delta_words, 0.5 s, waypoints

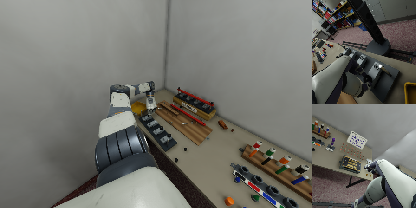R 461 176 -431, 0 100 0, 92 0 40, 96, tips 15 -12 123, 21 106 124, 4 106 125, -13 107 122, -28 104 102. L -51 557 620, 1 100 0, -14 0 99, 8, tips 20 -30 124, 15 -62 125, 7 -45 63, -10 -43 56, -22 -41 51. Base. Head 67 36. Camera 609, 0 59 81, 100 0 0

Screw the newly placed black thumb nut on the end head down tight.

R left 1 near 1 L left 1 up 1 cw 8 close 8t496469487i506531485m500500500r500500500l500500500 B500500500 E500500
